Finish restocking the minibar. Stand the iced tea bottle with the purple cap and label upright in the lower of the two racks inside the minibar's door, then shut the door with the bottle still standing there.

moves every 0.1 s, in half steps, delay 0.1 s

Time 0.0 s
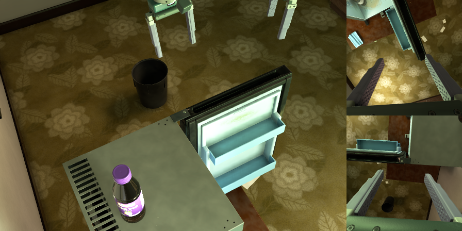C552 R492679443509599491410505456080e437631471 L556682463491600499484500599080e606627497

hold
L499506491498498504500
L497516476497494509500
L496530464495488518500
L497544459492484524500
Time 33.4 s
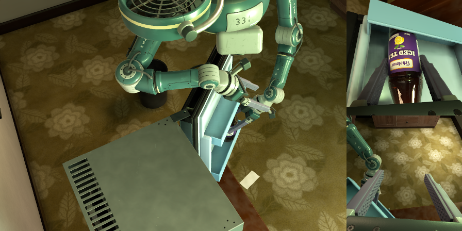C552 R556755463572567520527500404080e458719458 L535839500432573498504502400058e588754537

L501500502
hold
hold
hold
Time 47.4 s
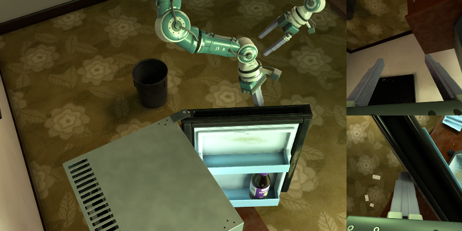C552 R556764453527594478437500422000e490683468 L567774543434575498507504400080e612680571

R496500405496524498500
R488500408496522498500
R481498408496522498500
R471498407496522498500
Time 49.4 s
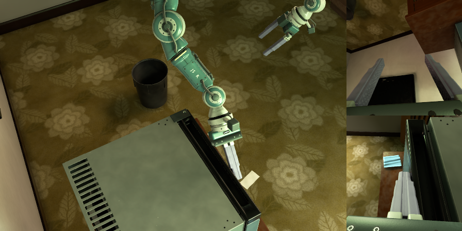C552 R531759395526568432406501466000e487683468 L568773543434575499507504400080e612680571

hold
hold
hold
R504498502
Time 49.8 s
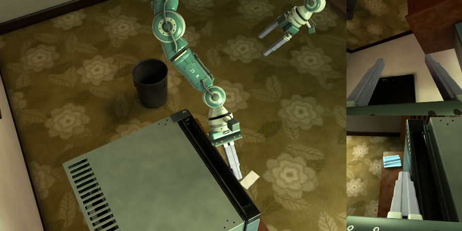C552 R531759395526568432406501466000e487683468 L567773543434575499507504400080e612680571

R515496512497500502540
R533490529498500501540
R544484543500500500540
R548476552500500500540
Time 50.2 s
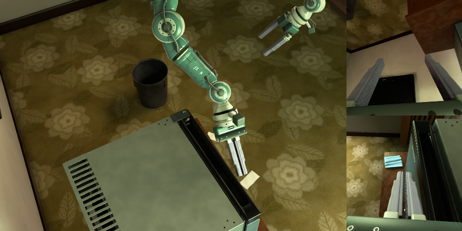C552 R534758397525568431406500466004e487683469 L567774543434575499507504400080e612680571

R544472555500500500540
R537474547500500500540
R529480534500500500540
R516490518500500500540
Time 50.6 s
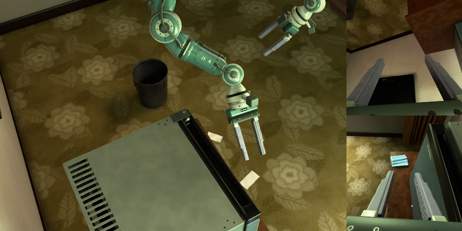C552 R544752409525568431406500466044e485685471 L567774543434575499507504400080e612680571

hold
hold
R500500500
hold
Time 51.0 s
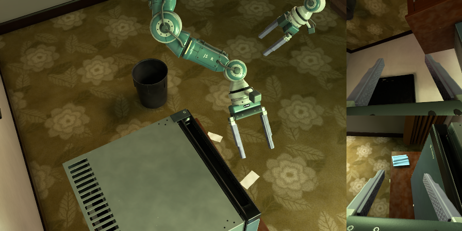C552 R546751411525568431406500466079e485686472 L567774543434575499507504400080e612680571

hold
hold
hold
hold
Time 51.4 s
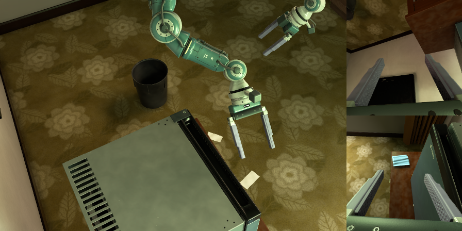C552 R546751411525568431406500466080e485686472 L567774543434575499507504400080e612680571

hold
hold
hold
hold
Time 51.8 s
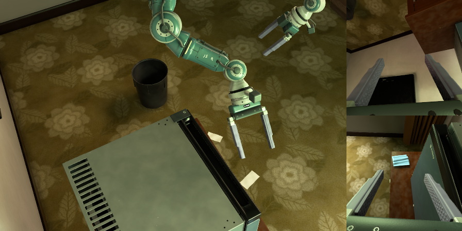C552 R546751411525568431406500466080e485686472 L567774543434575499507504400080e612680571

done
